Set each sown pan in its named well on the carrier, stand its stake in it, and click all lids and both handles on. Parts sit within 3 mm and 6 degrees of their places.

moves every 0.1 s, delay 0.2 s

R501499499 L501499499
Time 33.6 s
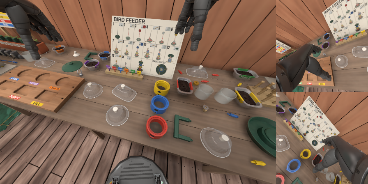C551 R533531325500600500496500600096t515488623i521606624m504606625r487607622l472604602e603513276 L429538325500600500504500400096t515512623i521394624m504394625r487393622l472396602e375529260

hold
Ri501500500r500489501l500498501
Ri502500500m501500500r500458494l502476507
Ri502500500m502500500r502437467l506446496
Rm502500500r503449447l507439468
Rr502477457l505461455
Rl501489465
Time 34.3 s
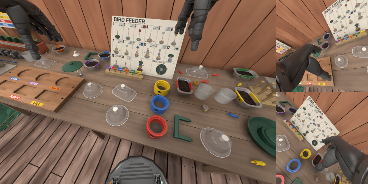C551 R533531325500600500496500600096t515488623i523605624m505606625r488563614l474577609e603513276 L429538325500600500504500400096t515512623i521394624m504394625r487393622l472396602e375529260

Rr500500496l500500486
Rr500500498l500502495
Rr500500498l500501497
Rr500500498 Li501500500r500511501l500502501
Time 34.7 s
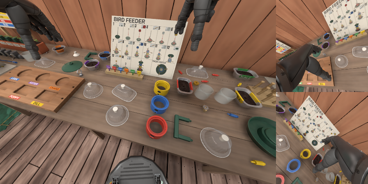C551 R533531325500600500496500600096t515488623i523606624m506606625r490540571l478538563e603513276 L429538325500600500504500400096t515512623i521394624m504394625r487393622l472396602e375529260

Rr500500498 Li502500500m501500500r500542494l502524507
Rr500500498l501500499 Li502500500m502500500r502563467l506554496
Lr503551448l507561468
Ll505539455
Rr500501499 Ll501511465
